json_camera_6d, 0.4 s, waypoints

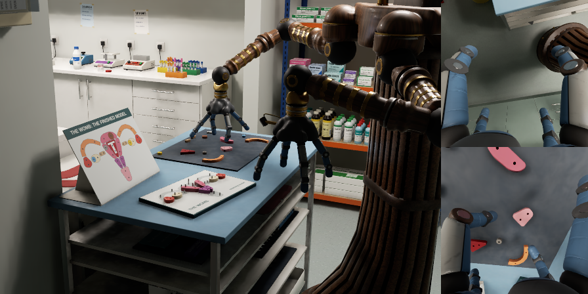R -1 -57 2592, -1 96 28, 46 25 -85, 104, tips 0 -62 179, 145 0 158, 0 62 179, -146 0 158. L 216 79 1626, -1 96 28, -16 -28 95, 195, tips 0 110 179, 110 0 179, 0 -110 179, -110 0 179. Base. Camera 774, 1 -96 -29
{"right": {"position": [-0.001, -0.057, 2.592], "rotation": [0.887, -0.124, 0.444, 0.461, 0.255, -0.850], "gripper": 0.104, "thumb": [0.000, -0.062, 0.179], "index": [0.145, 0.000, 0.158], "middle": [0.000, 0.062, 0.179], "ring": [-0.146, 0.000, 0.158]}, "left": {"position": [0.216, 0.079, 1.626], "rotation": [-0.987, 0.035, -0.154, -0.158, -0.283, 0.946], "gripper": 0.195, "thumb": [0.000, 0.110, 0.179], "index": [0.110, 0.000, 0.179], "middle": [0.000, -0.110, 0.179], "ring": [-0.110, 0.000, 0.179]}, "base": [0.000, 0.000, 0.000]}

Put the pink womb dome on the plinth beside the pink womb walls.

{"right": {"position": [0.033, -0.085, 2.749], "rotation": [0.803, -0.169, 0.571, 0.596, 0.234, -0.768], "gripper": 0.104, "thumb": [0.000, -0.062, 0.179], "index": [0.146, 0.000, 0.158], "middle": [0.000, 0.061, 0.179], "ring": [-0.145, 0.000, 0.158]}, "left": {"position": [0.216, 0.079, 1.627], "rotation": [-0.987, 0.035, -0.154, -0.158, -0.283, 0.946], "gripper": 0.195, "thumb": [0.000, 0.110, 0.179], "index": [0.110, 0.000, 0.179], "middle": [0.000, -0.110, 0.179], "ring": [-0.110, 0.000, 0.179]}, "base": [0.000, 0.000, 0.000]}
